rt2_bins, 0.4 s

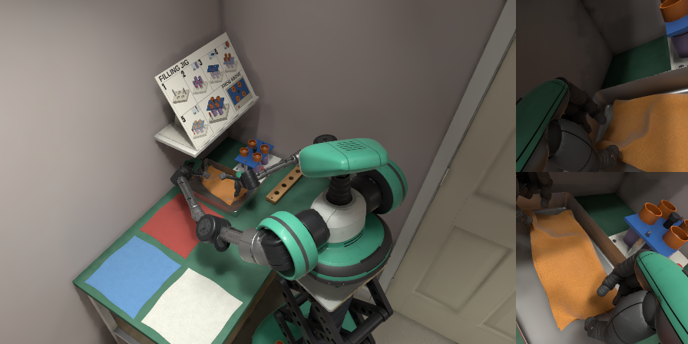R 529 46 73, 18 17 -97, 80 -60 4, 16, tips 15 25 124, 15 69 125, 7 43 74, -10 40 66, -21 39 59. L 716 103 60, 14 -33 -93, -68 65 -34, 16, tips 15 -25 124, 15 -69 125, 6 -43 74, -10 -40 66, -22 -39 59. Base. Camera -395 659 1273, 56 -44 -70, -61 -79 1

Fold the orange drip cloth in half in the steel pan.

0 128 128 128 128 128 128 212 128 128 128 128 128 128 128 128 128 128 128 128 128 128 128 127 128 129 128 127 128 211 128 128 128 128 128 128 128 128 128 128 128 128 128 128 128 128 128 128
